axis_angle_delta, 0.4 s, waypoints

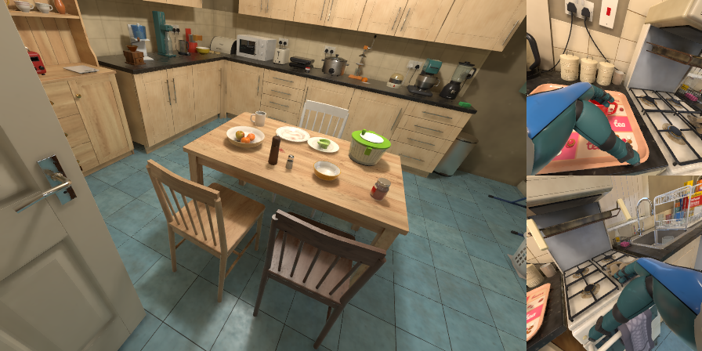R 479 -204 170, 39 73 -56, 88 -47 0, 96, tips 15 -12 123, 21 106 124, 4 106 125. L 510 242 179, 43 -70 -57, -85 -53 1, 96, tips 15 12 123, 22 -105 124, 4 -106 126. Base. Camera -1662 1012 525, -57 58 -58, 65 75 12

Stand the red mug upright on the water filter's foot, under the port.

right position: -0.1 0.1 0.1; rotation: -0.82 -0.55 -0.12 0.1
left position: -0.1 0.1 0.0; rotation: -0.88 -0.47 0.01 0.1; thumb: 0.0 0.0 0.0; index: 0.0 0.1 0.0; middle: 0.0 0.0 0.0
base: 6.1 -4.7 7.0
